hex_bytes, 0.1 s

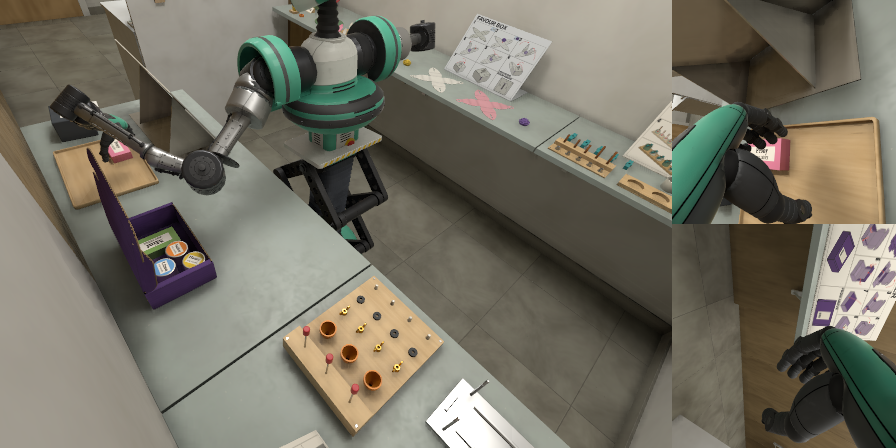R -106 666 1453, -62 59 52, -54 16 -83, 44, tips 15 17 124, 21 76 125, 4 76 126, -13 77 121, -28 79 109. L -569 645 832, -26 97 1, -29 -6 -95, 75, tips 15 -2 124, 21 -92 126, 4 -91 125, -13 -92 122, -27 -90 109. Base. Camera 1574, 8 73 68, 99 -11 0

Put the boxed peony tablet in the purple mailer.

8008008008008008008988008008008008008008008008008008008008008008006DE75F85B8507ED966388800800800800800800800800800800800800800800800800800800
